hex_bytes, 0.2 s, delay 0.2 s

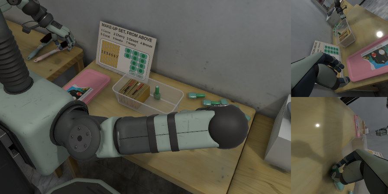R 152 782 619, 16 91 39, -93 1 37, 5, tips 12 26 105, 13 52 106, 5 36 62, -8 34 56. L -343 620 906, 1 100 0, -99 1 12, 23, tips 12 -22 104, 18 -57 105, 4 -57 106, -11 -57 102. Base. Camera 795, -1 71 70, 100 1 0

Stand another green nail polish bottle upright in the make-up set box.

800800800800800800F1F8008008008008008008017FF7F48008017F3800800800800800800B67800800800800800800800800800800800800800800800
